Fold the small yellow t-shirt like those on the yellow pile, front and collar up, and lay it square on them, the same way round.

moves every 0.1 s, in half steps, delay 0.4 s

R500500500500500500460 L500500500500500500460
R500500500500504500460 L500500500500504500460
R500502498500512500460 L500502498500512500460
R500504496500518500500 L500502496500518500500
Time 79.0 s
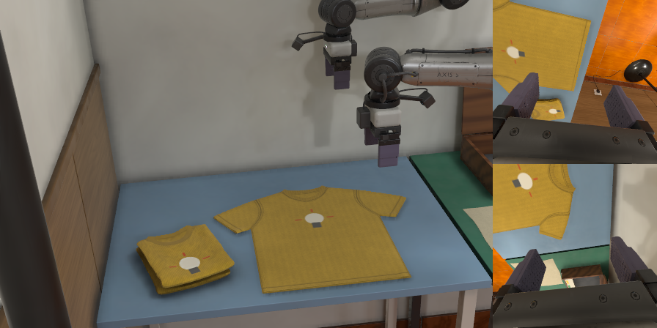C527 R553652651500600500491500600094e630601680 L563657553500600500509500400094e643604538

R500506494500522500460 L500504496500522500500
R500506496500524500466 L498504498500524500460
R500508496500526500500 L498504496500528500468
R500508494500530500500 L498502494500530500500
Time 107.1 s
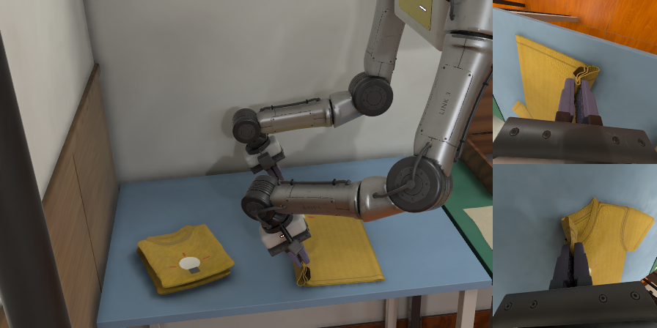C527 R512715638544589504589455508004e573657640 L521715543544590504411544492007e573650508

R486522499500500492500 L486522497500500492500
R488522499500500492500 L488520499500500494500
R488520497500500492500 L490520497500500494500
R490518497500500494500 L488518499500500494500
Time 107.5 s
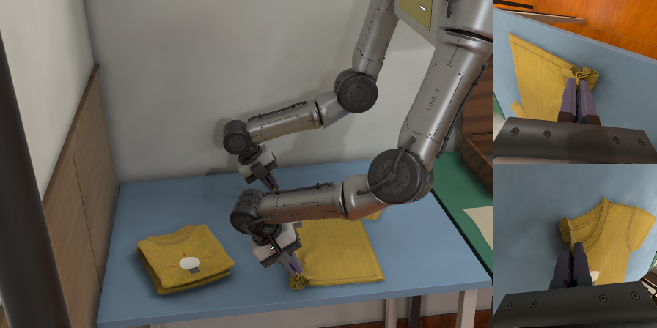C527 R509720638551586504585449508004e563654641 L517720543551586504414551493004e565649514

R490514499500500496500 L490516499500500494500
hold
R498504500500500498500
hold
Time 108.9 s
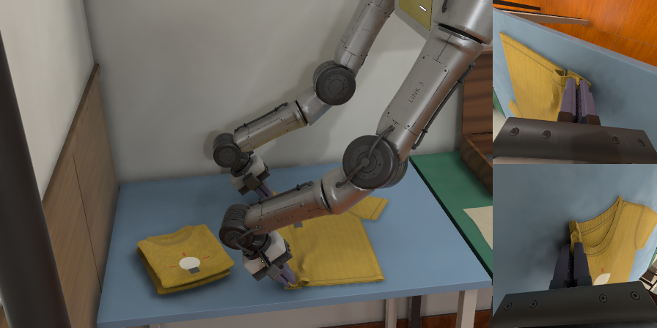C527 R505726637557582505581442508004e550649642 L514726542557582505418557493004e555645522

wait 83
R498496500 L496498500
R494494500500500502500 L494494500500500502500
R490492499500500504500 L490492499500500504500
R490492499500500504500 L490494497500500504500
R490494499500500504500 L488496497500500504500
R486496499500500504500 L486496499500500504500
R484498497500500504500 L486496499500500504500
R482500497500500504500 L484498499500500504500
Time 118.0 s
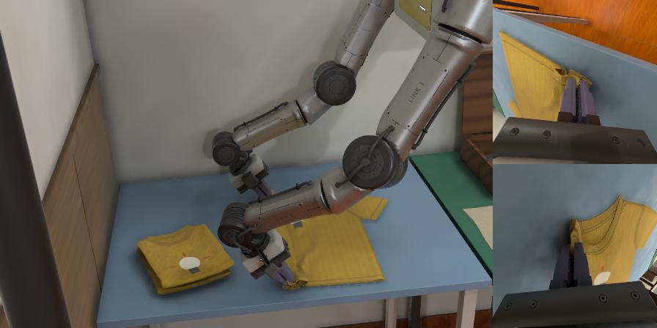C527 R504725637556583505582444508004e550649641 L513725542555583504417556493004e555645522

R482500499500500504500 L482500497500500504500
R482498499500500504500 L482500497
R482498499 L482498499500500502500
R484500497 L484500499
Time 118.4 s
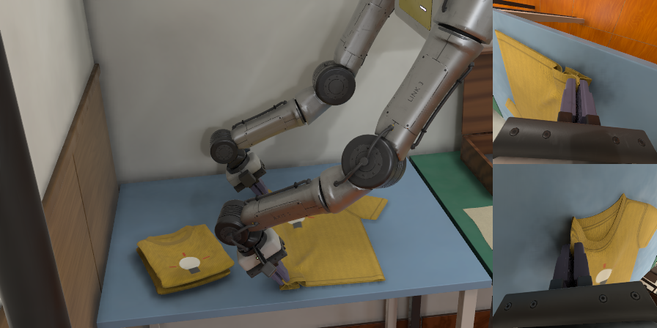C527 R502724637554584505584446508004e549648641 L510724542553585504416553493004e554645522

R486502499 L486502497
R488502499 L486502497
R488504499 L490502499
R490504499 L490504501
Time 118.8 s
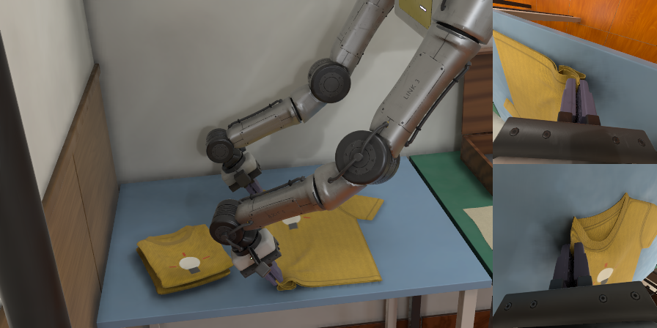C527 R498724637552585504585448508004e546647641 L506724542551586504415552493004e551643523

L494502500
hold
hold
hold
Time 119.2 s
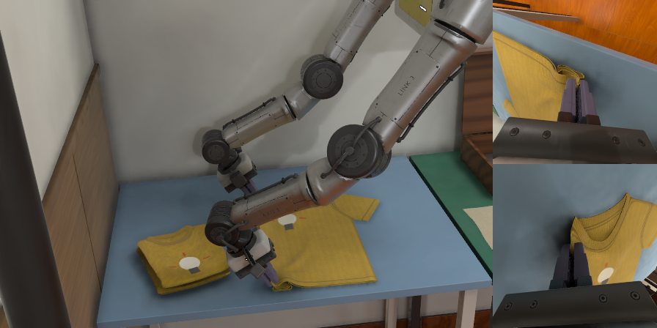C527 R495725636552585504585448508004e541644642 L504725542551586504415551493004e548641526

hold
hold
R500500500
R500500500500500500522 L500500500500500500522
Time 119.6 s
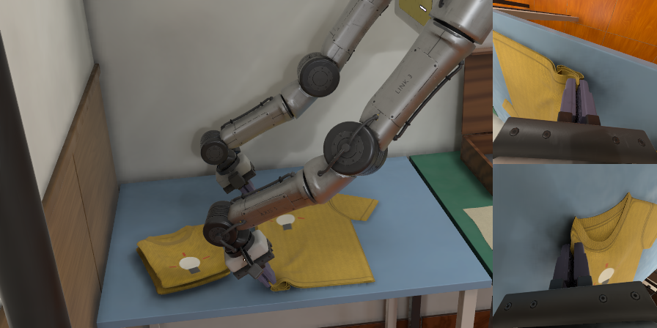C527 R495725636552585504585448508004e540643642 L503725541551586504414551493004e546640527

hold
hold
hold
hold
hold
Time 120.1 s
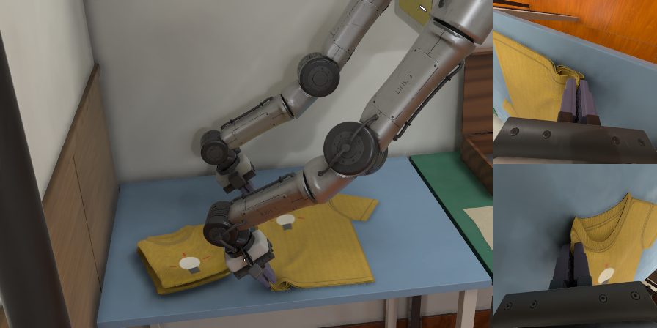C527 R495725636552586504585448508004e540643642 L503725542551586504414551493004e546640527

hold
hold
hold
R500498500
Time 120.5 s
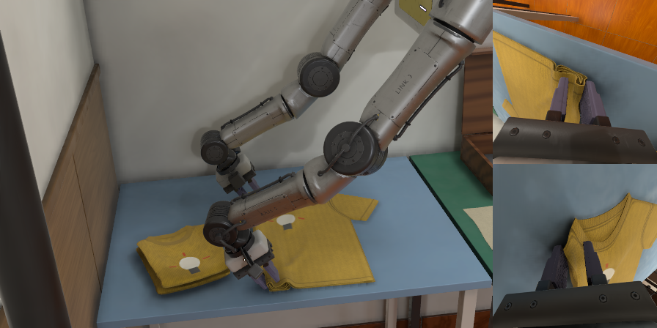C527 R495725636552585504585448508026e540643642 L503725542551586504414551493025e546640527

R496496500500500502500 L498498500
R490494499500500504500 L490494499500500504500
R484490497500500508503 L482488497499500510503
R478484497499500514500 L478484497499500516500
R478478497497500520506 L480476497497500520506
R484466499496500526500 L484466499496500526500
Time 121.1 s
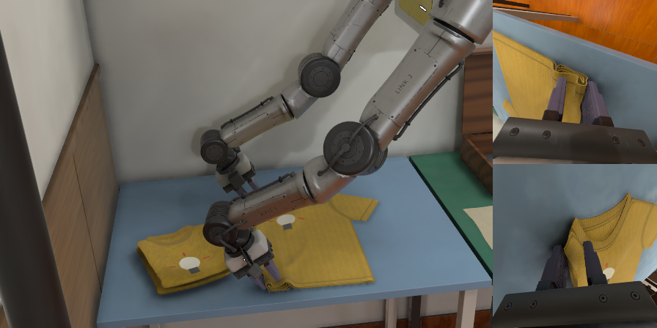C527 R494725636551586504586449508026e540643642 L503725542551586504414551493026e546640527

R494456500496500532506 L494456500496500532506
R512448499496500536500e600548500 L512448499498500536500
R534448502496500538506 L534446502498500536506
R560456508498500536500 L560456506498500536500
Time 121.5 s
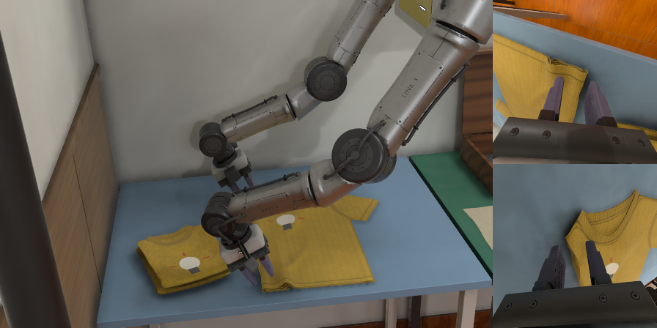C527 R490721636541591503591459508032e544645641 L498720541540592503409540492032e550642522

R582468509498500532506 L582470509496500532506
R600486510499500524500 L600488510497500524500
R606498510497500516500 L605500512499500516500
R605508512500500508500 L607508512
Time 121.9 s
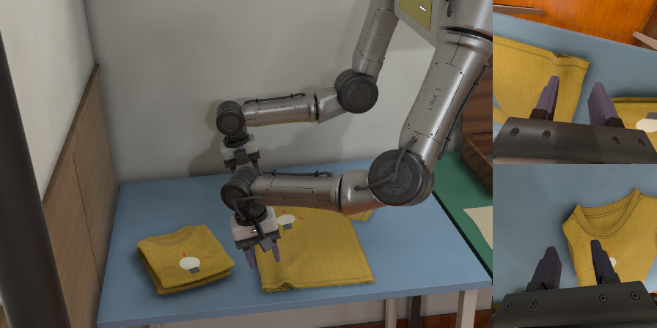C527 R493710636516599501598484509044e563655640 L502710541516599501402516492044e564647508

R601514512e605496512 L602514510
R588518509 L586518509
R570518508 L568520508e556500495
R548518505 L548518505
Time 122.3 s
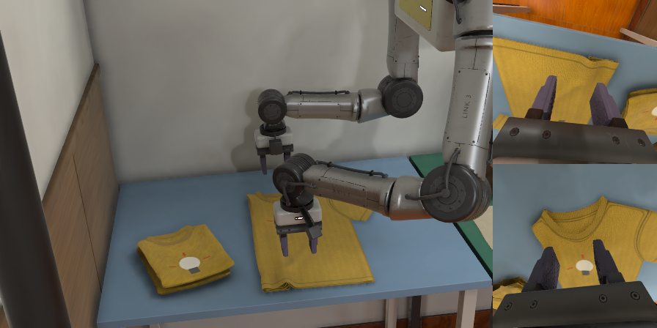C527 R513707638500600500600500509050e591660640 L522707543500600500400500492050e586650498

R532514504 L532514502
L514508501
R504502500
hold
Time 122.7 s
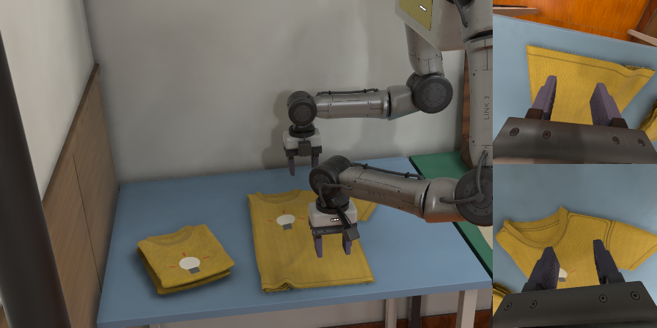C527 R530711640500600500600500509050e610658642 L539711545500600500400500492050e600650494

hold
R500512500500500500504 L500512500500500500504
R502526500 L498524500
R504536500 L498536500
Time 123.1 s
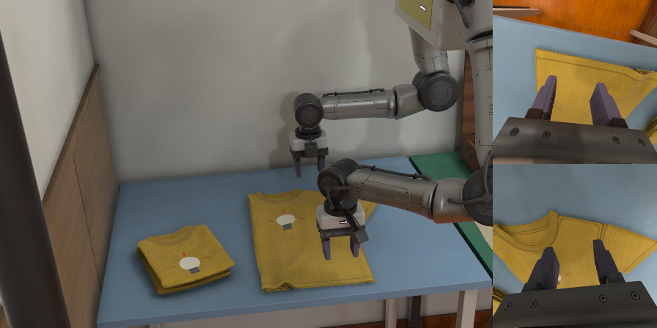C527 R533712640500600500600500509050e614657642 L541712545500600500400500492050e603650494

R504542498 L498542500
R504546498 L500546500
R504546498 L500544500
R504538500 L498538498
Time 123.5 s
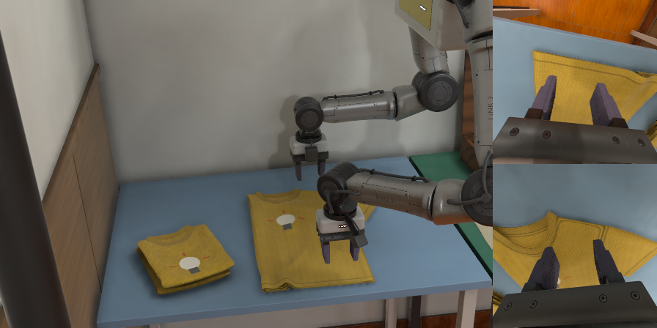C527 R533715640500600500600500509050e614657642 L541715545500600500400500492054e603650495

R504532500 L498532498
R502520500 L498520500
R502512500 L500512500
R500508500 L500508500
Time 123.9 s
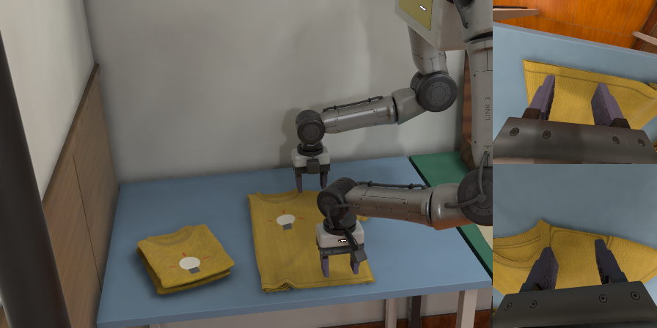C527 R534725640500600500600499509054e613658642 L541724545500600500400500492054e602652497

R500508498 L500508500
R500506498 L500506500
R500508500 L502506500
hold
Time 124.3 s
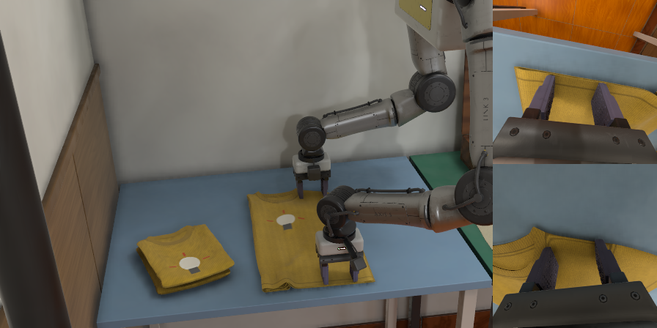C527 R535729640500600500600500509054e612658642 L541729545500600500400500492054e602652499

L502506500
hold
hold
R502508500500500500492 L502506500500500500492
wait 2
R502506500500500498500
hold
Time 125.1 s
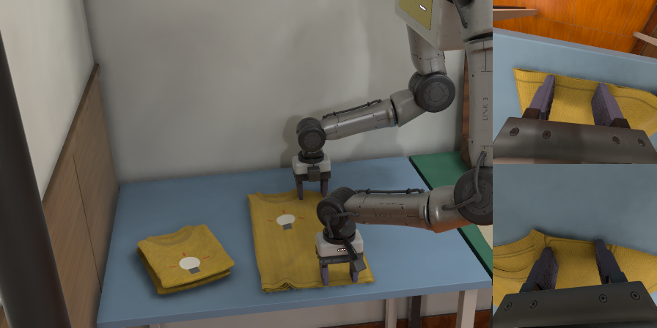C527 R534729640500600500600500509054e612658642 L541729545500600500400500492054e602653499

hold
R504508500500500500492 L502506498500500500493
hold
hold
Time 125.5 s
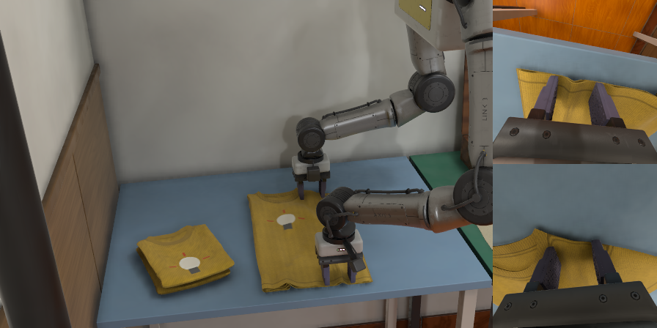C527 R534729640500600500600500509047e612658642 L541729545500600500400500492046e602653499

hold
R506508500500500498493 L504506500500500500492
hold
hold
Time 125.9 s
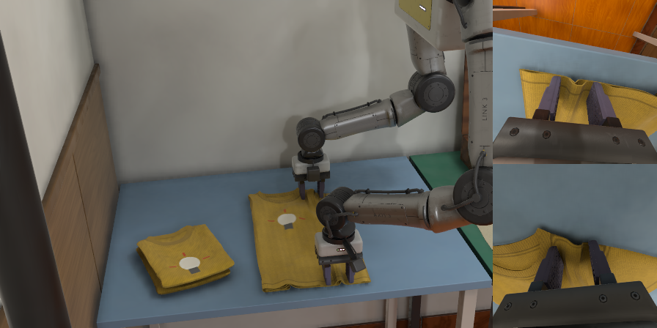C527 R534729640500600500600501509039e612658642 L540729545500600500400500492039e601653499

hold
R504508500500500498492 L504506498500500500493
hold
hold
hold
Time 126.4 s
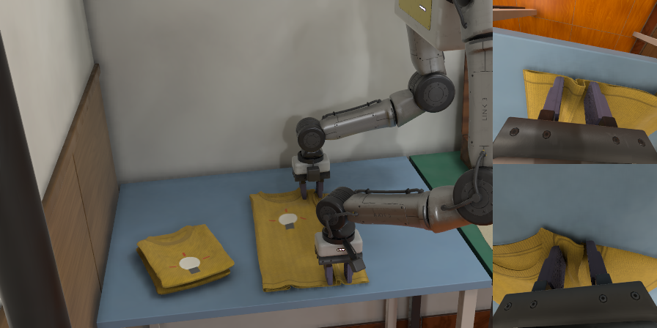C527 R534729640500600499600500509033e612658642 L540729545500600500400500492032e601653499

R506508500502500500493 L504506498500500500492
hold
R506508500500500498500
hold
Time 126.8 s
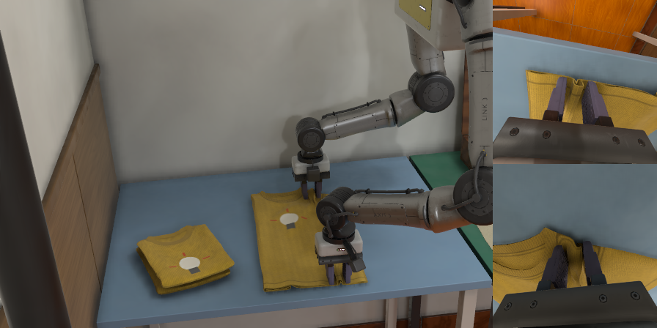C527 R534729640500600499600500509025e612658642 L540729545499600500400499492025e602653499

R506508500500500498493 L504506500500500500493
hold
hold
hold
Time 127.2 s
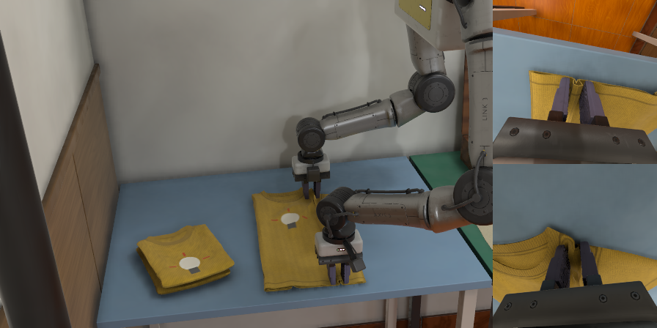C527 R534729640500600500600500509019e612658642 L540729545499600500400499492018e602653499

R506508500500500498494 L504506498500500498494
R506508500500500498494 L504506498500500498494
hold
hold
R504508500
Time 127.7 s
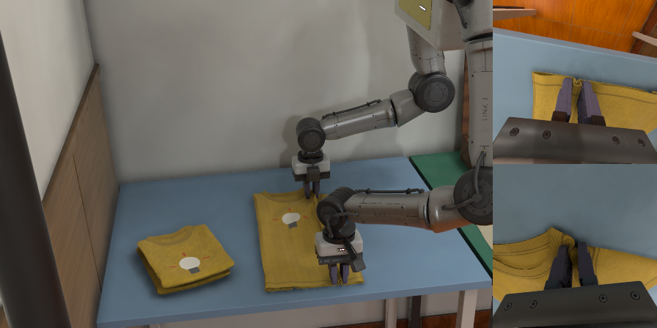C527 R534729640500600500600500509012e612658642 L540729545499600499400499492012e602653499

R504508500500500500490
hold
hold
hold
hold
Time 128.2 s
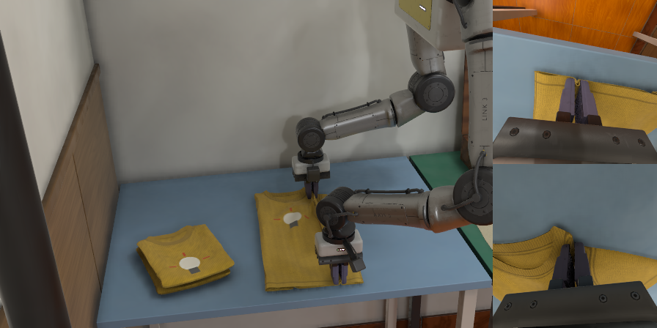C527 R534729640500600500600500509005e612658642 L540729545500600500400500492006e601653499

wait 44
R502498500e500502508 L502498498
R500490500 L500488498
R496482500 L496482500
R494478500 L492478500
R492476500 L490476499
R492474500 L492474500
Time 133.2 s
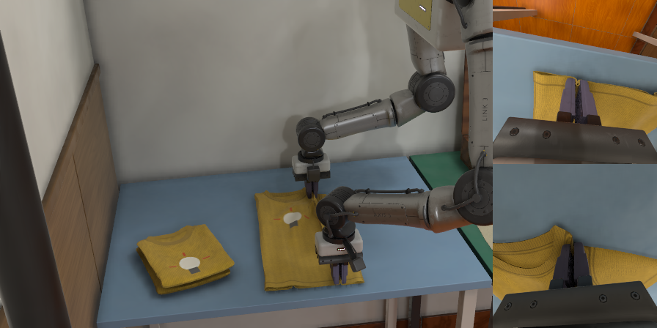C527 R534729640500600500600500509004e612658643 L541729544500600499400500492005e601653499

R490474497 L490474499
R486474497 L488474497
R482474499 L484474497
R480474499 L480474499
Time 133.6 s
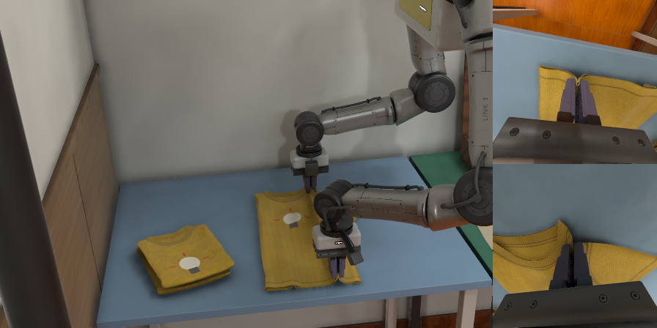C527 R533724639500600500600500509004e612658643 L539724544500600500400500492005e601652498

R478476499 L478476499
R476476499 L476476499
R472474496 L474474496
R472472496 L472472496
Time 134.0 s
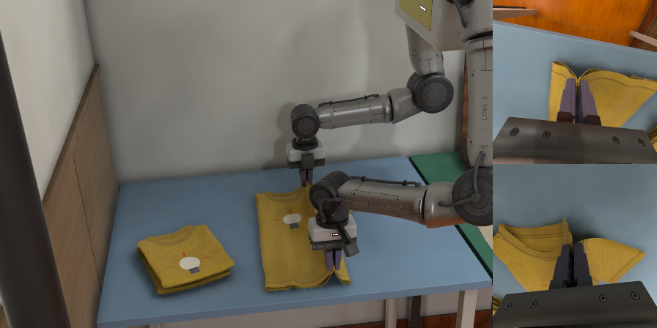C527 R530718639500600500600500509004e611658642 L536718544500600500400500492005e600651496

R472472496 L472472496
R472474498 L472474496
R472474498 L472474498
R470472498 L472472498
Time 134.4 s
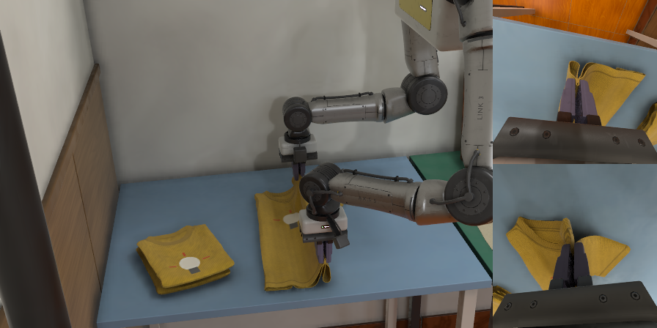C527 R525713639500600500600500509004e607659641 L531713544500600500400500492005e596651496

R470472496 L470472498
R470474496 L470474496
R470474496 L470474496
R470476498 L470474496
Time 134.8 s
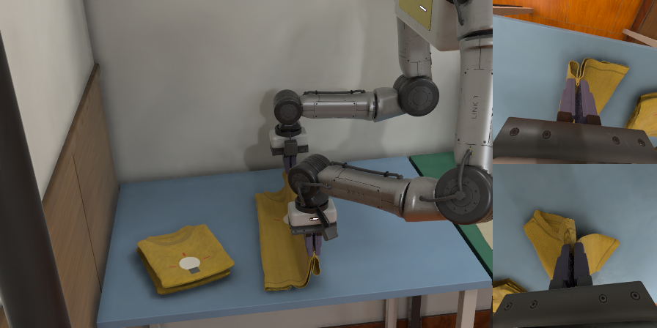C527 R519707638500600500600500509004e601659640 L526707543500600500400500492005e592650496

R470476496e468500504 L470476498
R470478496 L470478496
R470480498 L470480498
R470482498 L470480496
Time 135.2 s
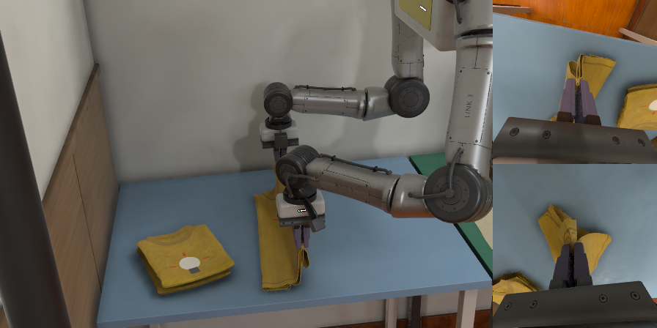C527 R513702638500600500600500509004e595659640 L520702543500600500400500492005e587649496

R470482498 L470482498
R470482496 L470484496
R472484496 L472484496
R472486496 L472484496e481500509
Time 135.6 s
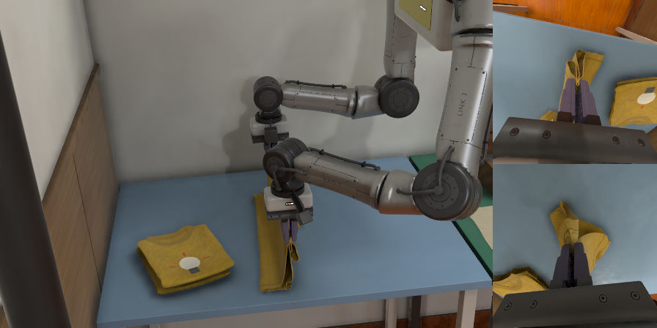C527 R507697637500600500600500509004e589659640 L513697542500600500400500492005e582648496

R474488498 L474486498
R476488499 L476488499
R478488499 L476488499
R478490497 L478490497
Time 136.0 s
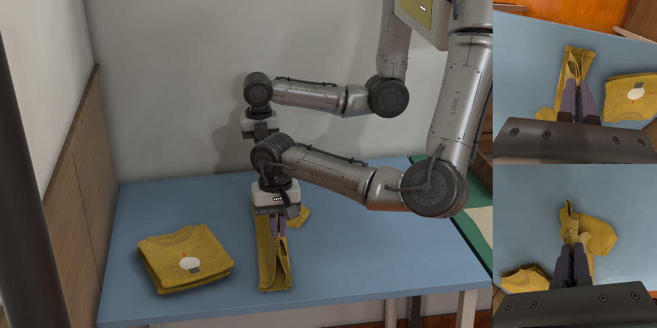C527 R501694636500600500600500509004e582659639 L507694542500600500400500492005e577647497

R480492497 L480492497
R482492497 L484494497
R490494499 L490496499
R496498500
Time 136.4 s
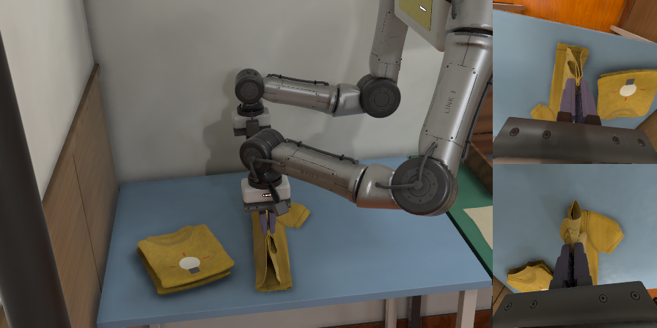C527 R496692636500600500600500509004e577658639 L502691541500600500400500492005e573647499

hold
hold
hold
hold
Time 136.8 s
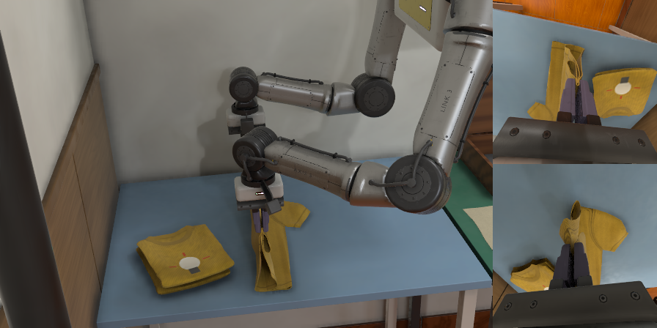C527 R493690636500600500600500509004e573657639 L499690541500600500400500492005e570646500

hold
hold
hold
hold
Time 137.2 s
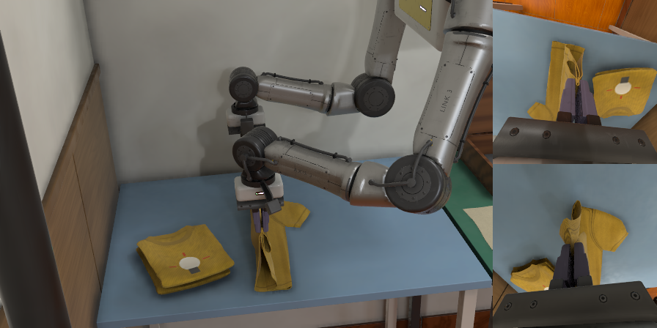C527 R493690636500600500600500509004e573657639 L499690541500600500400500492005e570646500

hold
R506504500500500502500 L506502500500500504500
R512508501500500504500 L512506501500500506500
R520510501500500506500 L518510501500500506500
R520510503500500508500 L518512501500500508500
R518512503500500508500 L516512501500500508500
R520514501500500508500 L518514501500500508500
R522514501499500510500 L520516501499500510500
R524516501499500510500 L520516501499500510500
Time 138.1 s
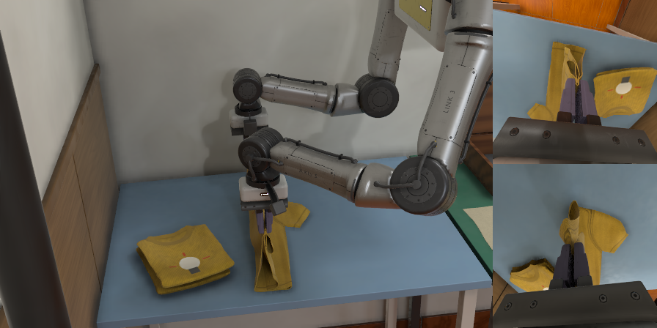C527 R495692636498600500600502509004e577658639 L501691541497600499400497492005e573647499

R524518503497500510500 L522518501499500510500
R522518503497500512500 L520518503499500512500
R522518503499500512500 L520520503499500512500
R526522502499500512500 L522522503499500512500
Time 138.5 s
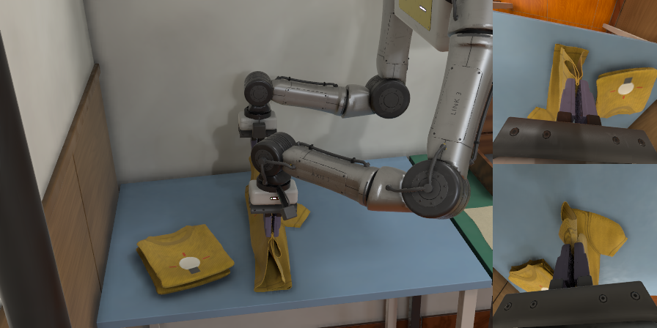C527 R499694636491600499599509509004e584659639 L505694541490600499401490492005e578648497

R524522501499500514500e547500513 L522522501499500512500
R524524501499500514500 L524522501497500514500
R524524503499500514500 L524524501497500514500
R526524502497500514500 L524526501499500514500
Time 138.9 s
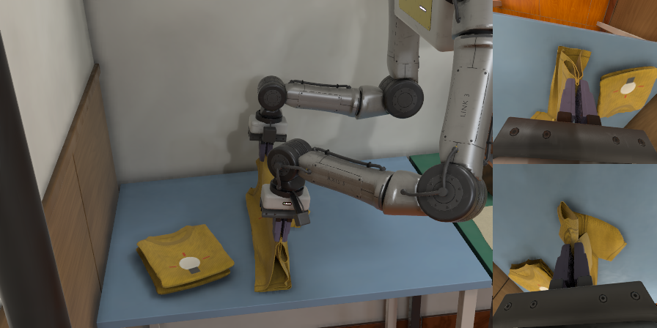C527 R504698637484599498598516509004e593660640 L509698542483598499402483492005e584649496

R526524502497500514500 L522526501499500514500
R526526502499500514500 L522524501499500514500
R526526504499500514500 L524524503499500512500
R526524502499500514500 L524524501499500512500
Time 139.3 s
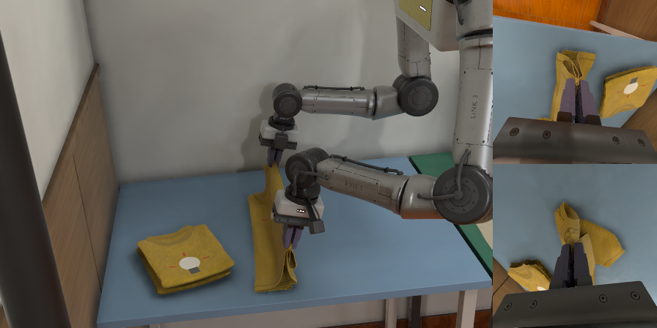C527 R509703637474597498596526509004e602659641 L514702542473596497404473492005e591650494

R526524502499500514500 L524526501497500514500
R526524502497500512500 L524526501497500514500
R524526503497500512500 L522526501499500512500
R524524503499500512500 L520524501499500512500
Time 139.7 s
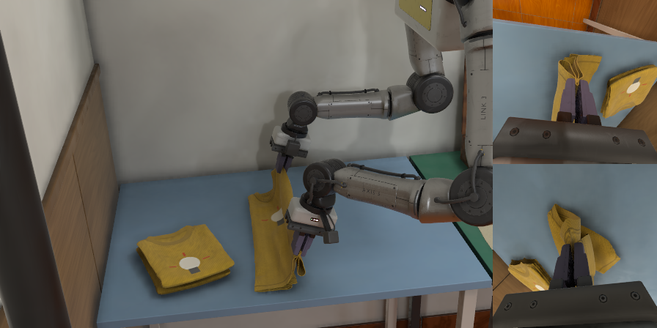C527 R514708637465594497593535508004e612658642 L519708543464593497407464492005e598650494

R524524501499500512500 L522522501499500512500
R524522501499500512500 L524522503499500510500
R524522503499500510500 L522522501499500510500
R522520503499500510500 L518522501499498510500
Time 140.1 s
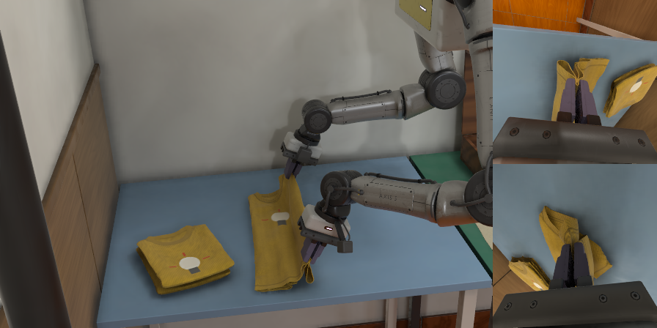C527 R519713638457590496590543508004e619656644 L524713543456590496411456493005e605651495

R522520501500500508500 L518520501500500508500
R522518501500500508500 L520518503500500508500
R520516501498500506500 L518516501498500506500
R520514501498500506500 L518514501498500504500
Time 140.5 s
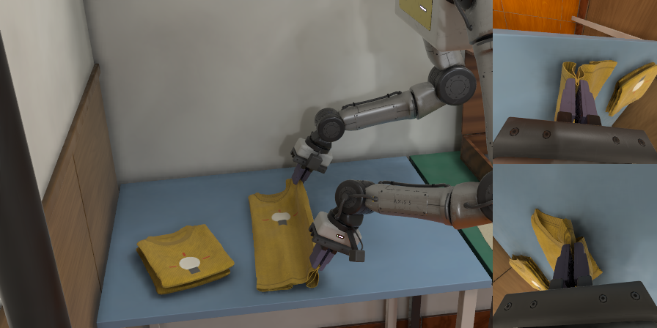C527 R524718638450586495586550508004e626654644 L528718543449586496414449493005e611651496

R518512503500500504500 L516512501500500504500
R518512501 L518512501
R516510501500500502500 L516510501500500502500
R516510501 L514508501
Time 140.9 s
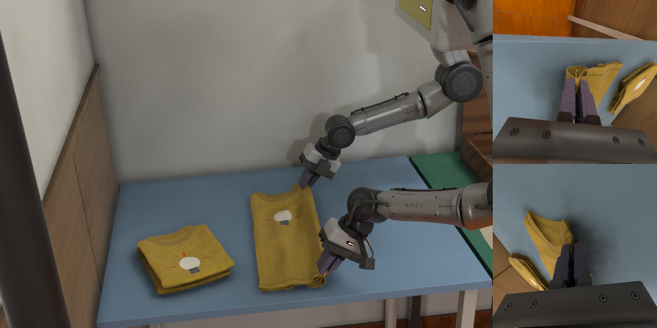C527 R529722638445583495583555508004e630653645 L532722543445583495417444493005e616651498

hold
R504502500
hold
hold
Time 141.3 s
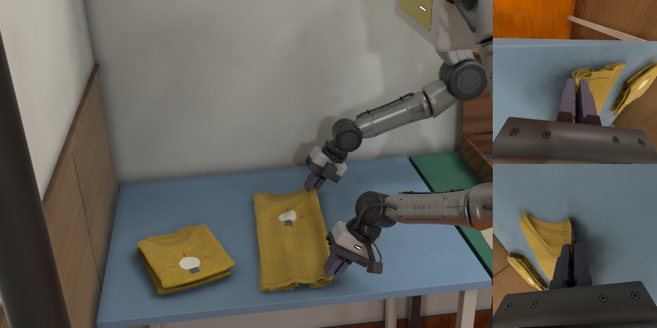C527 R532724639444582495582557507004e633652646 L535724544443582495418443493005e619651499

hold
hold
hold
hold
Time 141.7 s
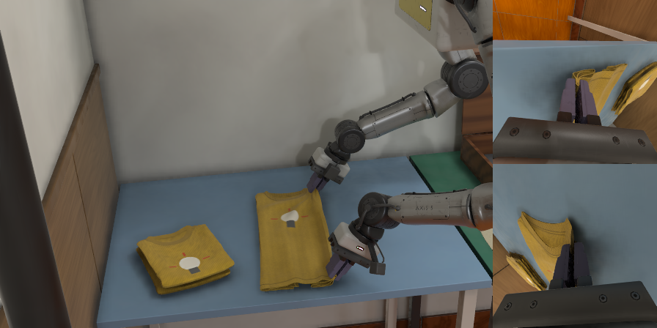C527 R534725639443582494582557507004e633651646 L536724544443582495418443493005e620651499

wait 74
L506502500
R502502500500500500524 L510502501500500500523
L508502500
hold
hold
hold
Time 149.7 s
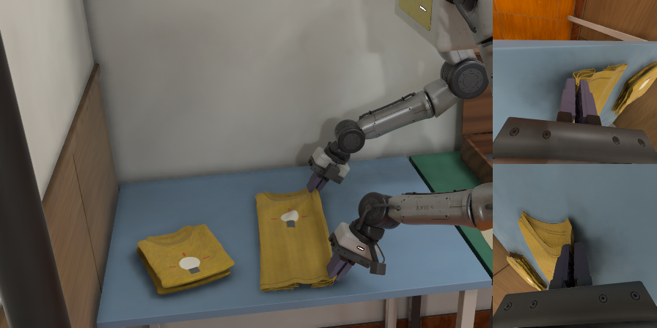C527 R534725639443582494582557507004e633651646 L537725544443582495418443493005e620651499

hold
L502500502
R506496500500500498500 L508498502
R516492503500500496500e512494507 L516494503500500496500
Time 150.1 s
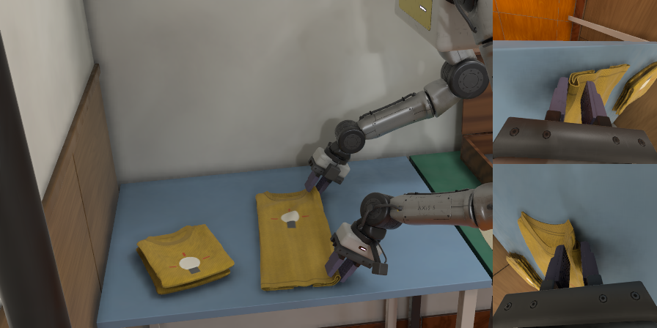C527 R534725639443582494582557507024e633651646 L538725544443582495418443493026e621651499

R524488503500500492500e518492507 L522488501501500490500
R528484504503500486506e518492503 L524482501501500486506
R522474501503498480500e510494497 L520474501501500480500
R516466499506496474516e500498496 L514468505502504474516
